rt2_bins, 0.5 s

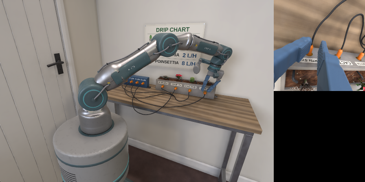R 598 -413 80, 4 24 -97, -6 97 24, 19. Base. Camera -389 -491 432, 80 48 -37, 51 -86 -1

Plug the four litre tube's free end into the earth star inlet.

0 54 160 173 115 96 121 120 128 128 128
